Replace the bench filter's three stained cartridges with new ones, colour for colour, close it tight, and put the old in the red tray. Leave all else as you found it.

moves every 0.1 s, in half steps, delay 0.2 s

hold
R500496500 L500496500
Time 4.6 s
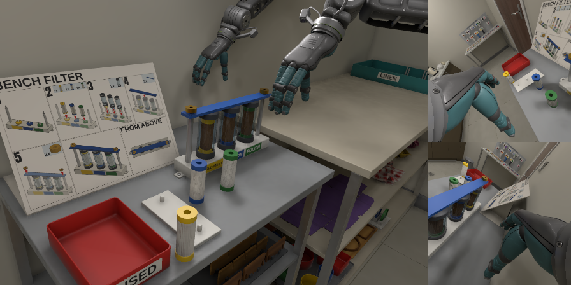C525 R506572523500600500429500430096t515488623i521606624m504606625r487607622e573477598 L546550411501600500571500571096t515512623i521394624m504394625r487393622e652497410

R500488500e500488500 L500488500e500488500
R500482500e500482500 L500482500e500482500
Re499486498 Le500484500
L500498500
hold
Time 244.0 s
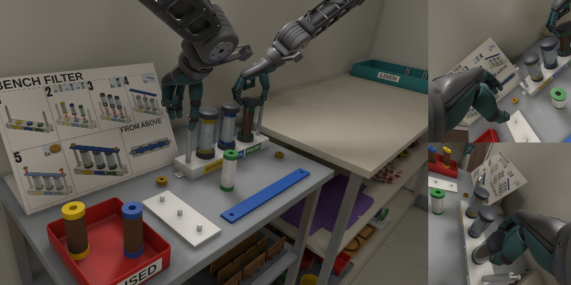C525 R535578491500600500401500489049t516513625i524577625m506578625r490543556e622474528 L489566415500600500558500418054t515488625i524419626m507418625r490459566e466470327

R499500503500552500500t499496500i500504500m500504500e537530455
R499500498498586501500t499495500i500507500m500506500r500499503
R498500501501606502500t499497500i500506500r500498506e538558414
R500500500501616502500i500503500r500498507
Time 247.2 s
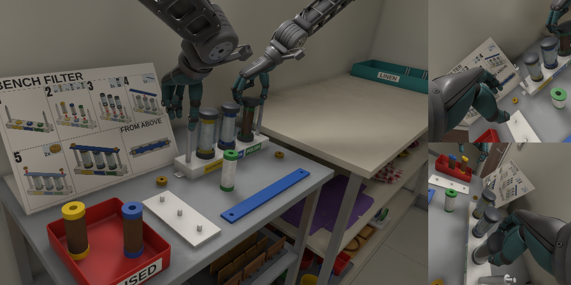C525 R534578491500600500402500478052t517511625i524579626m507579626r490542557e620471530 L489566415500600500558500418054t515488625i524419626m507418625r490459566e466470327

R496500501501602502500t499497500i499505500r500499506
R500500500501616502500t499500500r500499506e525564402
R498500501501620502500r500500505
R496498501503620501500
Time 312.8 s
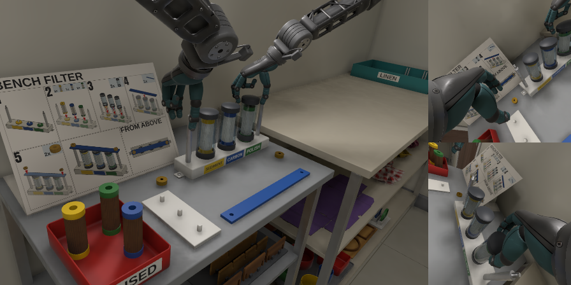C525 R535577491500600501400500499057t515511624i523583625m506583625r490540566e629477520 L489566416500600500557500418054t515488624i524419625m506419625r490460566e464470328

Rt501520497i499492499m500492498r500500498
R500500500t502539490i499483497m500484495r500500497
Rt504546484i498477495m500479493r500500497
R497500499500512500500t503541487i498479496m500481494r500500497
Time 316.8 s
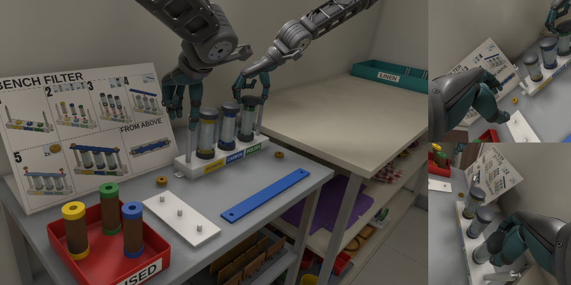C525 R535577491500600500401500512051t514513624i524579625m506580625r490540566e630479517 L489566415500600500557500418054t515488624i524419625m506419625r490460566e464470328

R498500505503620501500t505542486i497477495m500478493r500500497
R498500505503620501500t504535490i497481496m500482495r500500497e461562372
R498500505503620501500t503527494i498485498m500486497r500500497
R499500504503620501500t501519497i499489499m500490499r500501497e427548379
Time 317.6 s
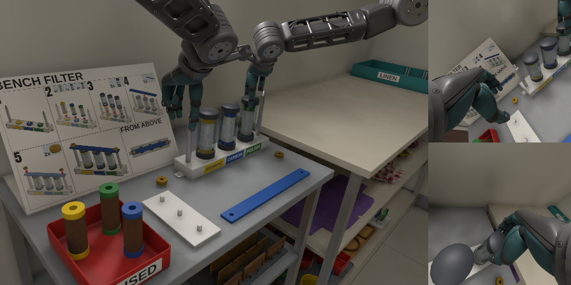C525 R536578491500600499517501599050t515513624i524578625m506578625r490541558e619501469 L489566415500600500557500418054t515488624i524419625m506419625r490460566e464470328

R500500500500556500500t500504500i500498500m500498500r500500501
R500500500500524500500t500499500i500501500m500501500
R500500500500482500500t500497500i500502500m500502500
R498500501502446499500t501496500i500505500m500504500e549498538
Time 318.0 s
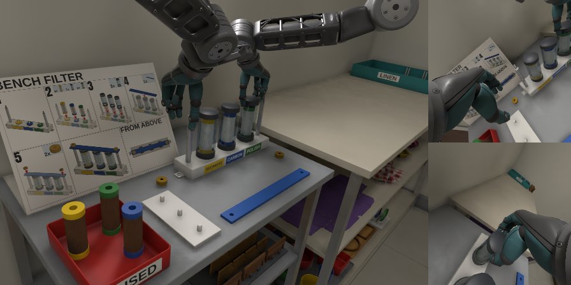C525 R536578491500600500571500571051t515513624i524579625m506579625r490542557e603503456 L489566415500600500557500418054t515488624i524419625m506419625r490460566e464470328

R500500500502414499500t501495500i500506500m500506500r500499503
R501500502499394498500t500497500r500499505
R502500499499384498500t500499500i499502500r500499505e594472598
R500500500499382498500r500499505
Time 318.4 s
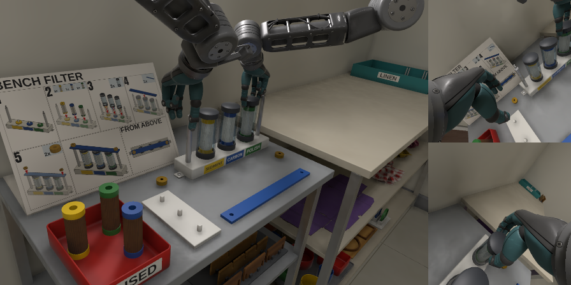C525 R535578492500600501546499589060t515508624i524584625m506584625r490542559e611503462 L489566415500600500557500418054t515488624i524419625m506419625r490460566e464470328

R498500501500382500500
R497500499497382499500e558444628
R500498500497380499500t500501500m500499500r500500501
R499498503497380499500
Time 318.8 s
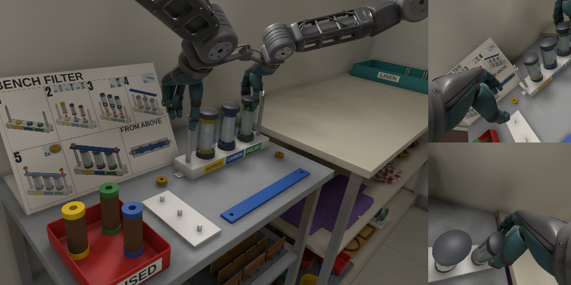C525 R535578492500600501468499595064t515507624i524586625m506586625r490540565e628496482 L489566415500600500557500418054t515488624i524419625m506419625r490460566e464470328

R500498500498384501500e500434625
R497500499498386501500t500503500i500497500m500498500
R498498501498396501500t500505500i500495500m500495500
R499498503497410499500t500505500i500495500m500495500
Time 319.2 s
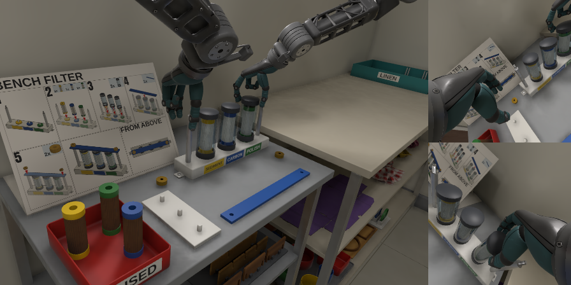C525 R535577491501600501408500540063t515508624i523586625m506586625r490540566e633484507 L489566415500600500557500418054t515488624i524419625m506419625r490460566e464470328

R499498504497442499500t500505500i500495500m500495500
R498498505498474501500t500504500i500496500m500496500
Rt500512499i500495500m500495499r500500499
Rt501530494i499485498m500487496r500500497
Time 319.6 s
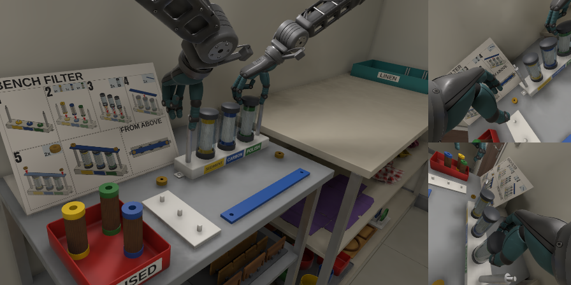C525 R535577491500600501402500480053t516512624i524580625m506580626r490540566e624474527 L489566416500600500557500418054t515488624i524419625m506419625r490460566e464470328

Rt503545485i498477495m500478493
R497500499500508500500t503541488i498479496m500480494r500500497
R497500499500534500500t503540488i498478495m500479494r500500497
R497500499500564500500t502535490i498481496m500482495r500500497e549540428
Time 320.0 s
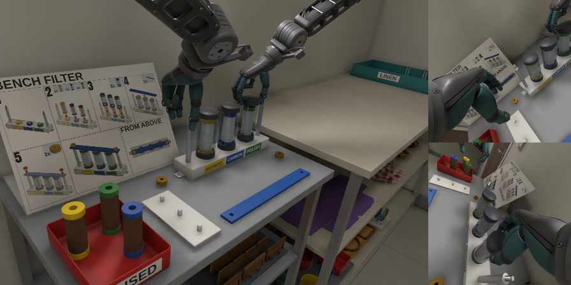C525 R535577491500600500403500477049t516515624i524579625m506579625r490540564e623473528 L489566415500600500557500418054t515488624i524419625m506419625r490460566e464470328

R497500499501588502500t502529494i498486498m500486497r500500497
R498500501501604504500t503520497i498490499m500490498r500501497e540558386
R498500501501614504500t503514498i498493499m499493499r500501497
R498500501501618502500t503511499i499495500m499495499
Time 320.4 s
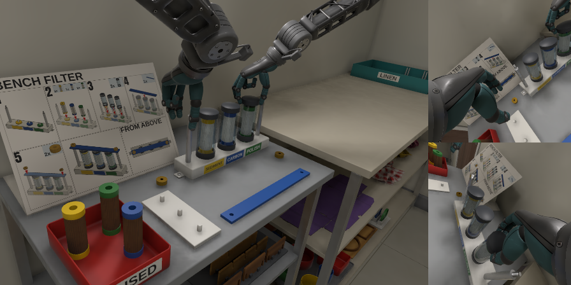C525 R535577491501600500401501515049t514514625i525578625m507578625r490540560e631480515 L489566416500600500557500418054t515488624i524419625m506419625r490460566e464470328

R498500501503618501500t503509499i499496499m500496499r500501498e478564366
R498500501503620501500t503514498i499494499m500494499r500502499
R498500501503620501500t503522497i499490499m500491498
R498500501503620501500t504532493i498486498m500486496e421546379
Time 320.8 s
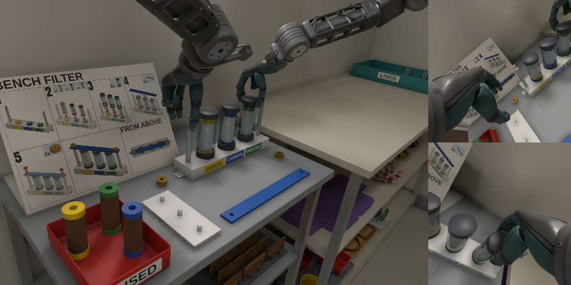C525 R535578491500600499442501581051t515513624i524579626m506579625r490541557e632492490 L489566415500600500557500418054t515488624i524419625m506419625r490460566e464470328

R498500501503620501500t504533492i498485497e409536405
R499500503503618501500t504531493
R499500503502604499500t504529494i499486498m500487497e408518433
R498500501500584500500t503521497i499490499m500490498
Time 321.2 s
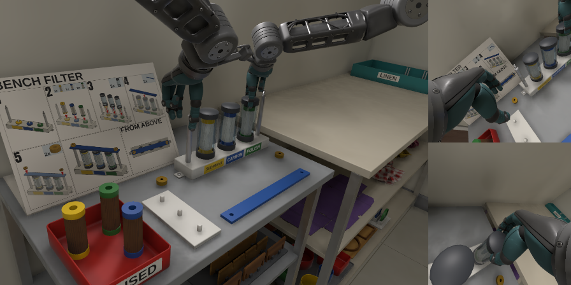C525 R536578491500600500521500598049t515514624i524578625m506578625r490543556e618501467 L489566415500600500557500418054t515488624i524419625m506419625r490460566e464470328

R499500503502550499500t501507500i499497500m500497500
R499500503502518499500t500499500i500501500m500501500
R498500501502476499500t500497500i500503500m500503500
R498500501500440500500t501496500i500505500m500505500
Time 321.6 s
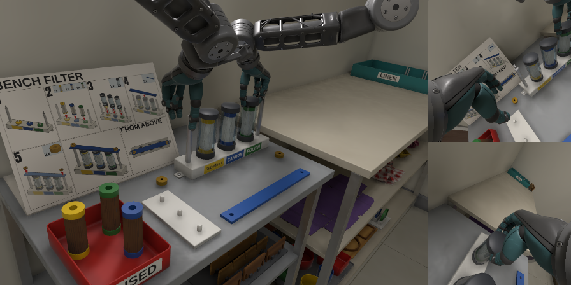C525 R536578491500600500571500570050t514513625i524578626m506578626r490543556e603504456 L489566415500600500557500418054t515488624i524419625m506419625r490460566e464470328

R500500500499408498500t501494500i500507500m501507500r500498504e580490565
R501500502499392498500t501497500i500504500m501505500r500497506
R500500500499384498500m500502500r500498507
R499500498500382500500r500499505e583460615
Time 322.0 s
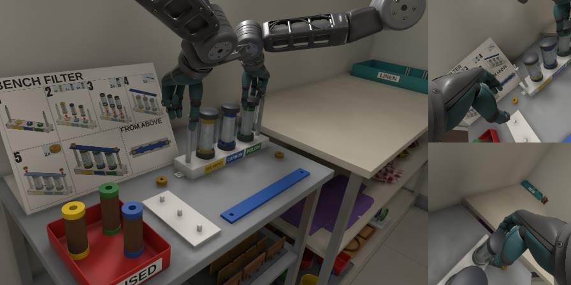C525 R535578491500600500543500590061t515508625i524584626m506584626r490542557e612503462 L489566415500600500557500418054t515488624i524419625m506419625r490460566e464470328

R499500498500382500500r500500504
R501500502499382498500
R500500500497382499500e535438630
R498498501497382499500
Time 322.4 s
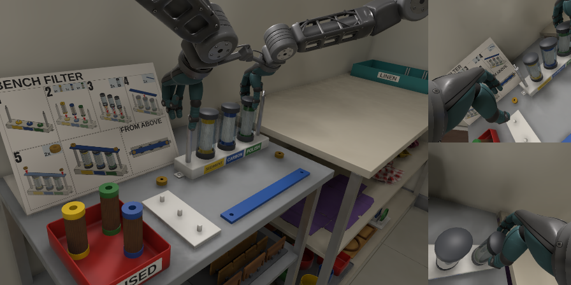C525 R535578492500600501463499593064t515507625i524586626m506586626r490540565e628496484 L489566415500600500557500418054t515488624i524419625m506419625r490460566e464470328

R499498503497384499500t500501500
R497500499497388499500t500504500i500496500m501495500e473436622
R498500501498400501500t500510500
R499498504498418501500t500504500i500495500m500495500
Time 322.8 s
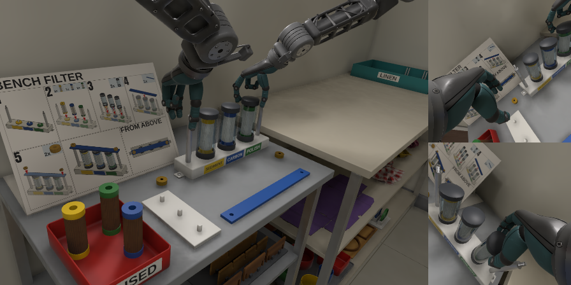C525 R535578491501600501407500536063t515507625i524586626m506586626r490540566e632483508 L489566416500600500557500418054t515488624i524419625m506419625r490460566e464470328

R499498503498474501500t500499500i500495500m500494500
R497498503498534501500t499499500i500499500m500499500
R500502494498578501500t500518498i499493499m500493498r500500499e546546414
R500502500498596501500t502536491i498484497m499485495r500500497
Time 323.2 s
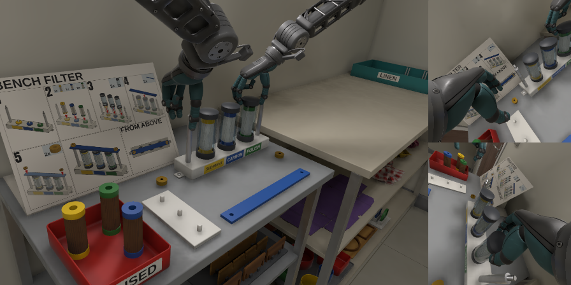C525 R535577492500600501401500485054t516511625i524580626m506580626r490540566e625475525 L489566416500600500557500418054t515488624i524419625m506419625r490460566e464470328

R497500503501606502500t505548483i498476495m499476492
R498500505501614502500t505545485i498478495m499478493r500500497
R498500505503618501500t504542486i497477495m500477493r500500497e487566369
R498500505503620501500t503535490i497482496m500482495r500500497
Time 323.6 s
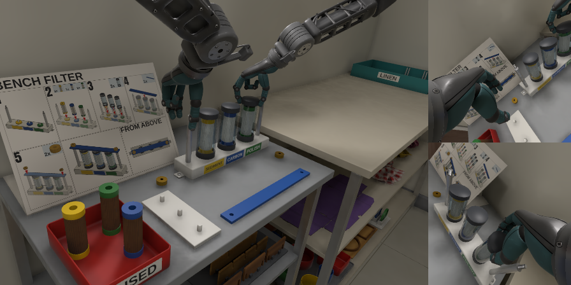C525 R535578491500600499410501544049t515515624i524579625m506579625r490540563e633485505 L489566415500600500557500418054t515488624i524419625m506419625r490460566e464470328

R498500505503620501500t502527494i498486498m500486497r500500497e444556371
R499500504503620501500t501520497i499490499m500490498r500501497
R501500504503618501500t500515498i499493499m500492499r500501497e414538395
R501500502502618499500t500512498i499495499m501494499e404532428
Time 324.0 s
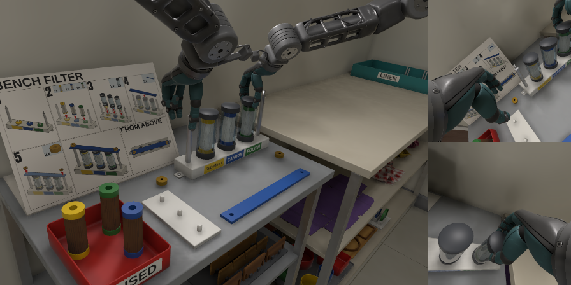C525 R535578491500600499472501596049t515514624i524578625m506579625r490540560e628497479 L489566415500600500557500418054t515488624i524419625m506419625r490460566e464470328

R501500502502608499500t500510499i499496500m500496499r500501498
R501500502502592499500t501513499i499495500m500494499
R502500499502562499500t501507500i500498500m500497500r500501500e446506466
R500500500500530500500t501500500i500500499m501500500r500499501
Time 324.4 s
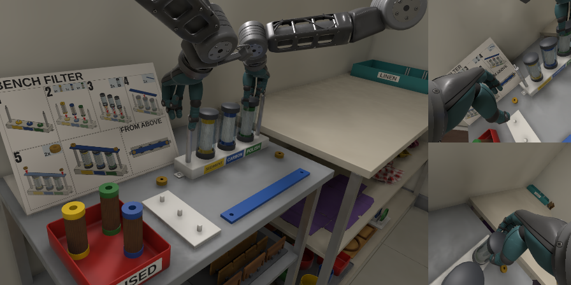C525 R536578491500600500550500586051t514513624i524578625m506579625r490542557e610503462 L489566415500600500557500418054t515488624i524419625m506419625r490460566e464470328

R500500500500490500500t501498500i500502500m500502500
R500500500500452500500t501496500i500504500m500504500
R500500500502418499500t500494500i500507500m500507500r500499503
R501500502501398497500t500496500i500505500m500505500r500499505e587482577
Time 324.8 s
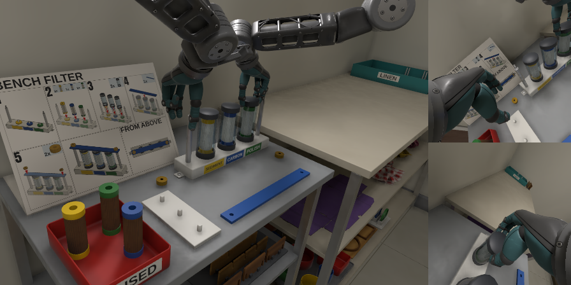C525 R536578491500600500570500571054t515511624i524580625m506580626r490541557e604504458 L489566415500600500557500418054t515488624i524419625m506419625r490460566e464470328

R500500500499386498500t500499500r500499506
R500500500499382498500r500500505
R499500498497380499500i499500500r500500504e576454617
R499500498498382501500
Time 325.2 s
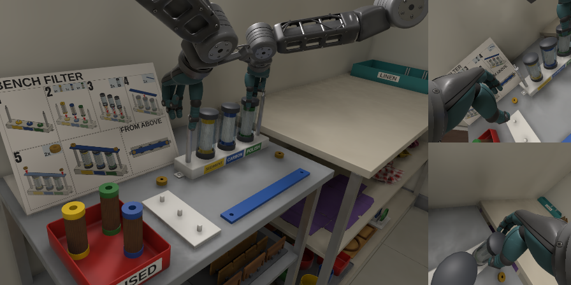C525 R535578492500600501512499599064t515507625i524586625m506586626r490540562e619501472 L489566415500600500557500418054t515488624i524419625m506419625r490460566e464470328

R499498503498382501500e542438629
R499498498497382499500
R498498501499382498500
R500500500498384501500e481436619
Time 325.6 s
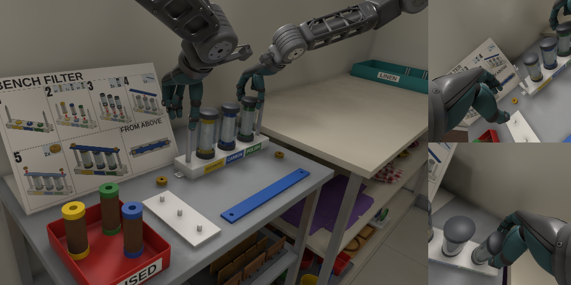C525 R535578491500600501435500576064t515507625i523586625m506586626r490540566e631491495 L489566415500600500557500418054t515488624i524419625m506419625r490460566e464470328

R500500500498394501500t500505500i500495500m500495500
R499498504497408499500
R498498501497434499500i500495500m500495500
R498498505498468501500t500504500i500495500m500495500
